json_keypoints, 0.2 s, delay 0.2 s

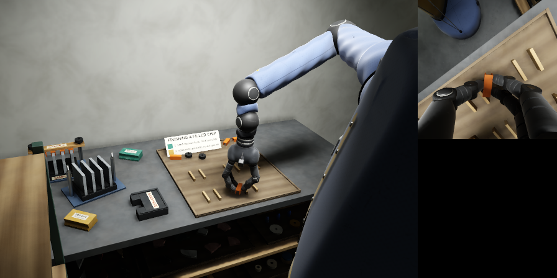R 492 -400 904, 0 1 -100, 97 24 0, 13, tips 0 -18 176, 15 19 178, -15 17 178. Camera 97 611 1654, 41 -78 -46, -87 -49 5
{"arm": {"points": [491.4, -401.2, 1023.8, 475.7, -404.4, 903.8, 507.9, -396.4, 903.9], "thumb": [0.0, -17.7, 176.3], "index": [15.2, 18.8, 177.7], "middle": [-15.2, 17.4, 178.1]}}

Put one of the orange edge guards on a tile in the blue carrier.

{"arm": {"points": [566.5, -355.3, 1052.6, 557.0, -358.9, 932.6, 575.5, -351.4, 932.6], "thumb": [0.0, -13.2, 174.6], "index": [15.2, 15.0, 176.6], "middle": [-15.2, 12.9, 176.8]}}
